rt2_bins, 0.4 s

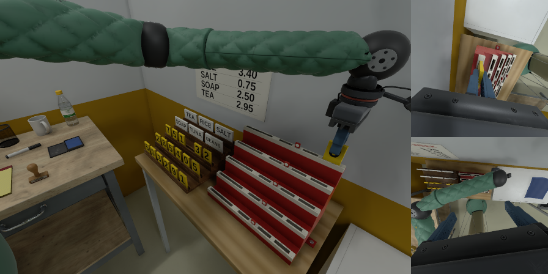R 654 -230 678, 0 0 -100, 0 -100 0, 110. L 681 -339 203, 0 0 -100, -95 30 0, 7. Camera 199 -256 474, 72 45 -53, 51 -86 -3

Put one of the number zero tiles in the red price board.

0 128 128 128 128 128 128 0 128 127 120 128 128 128 255
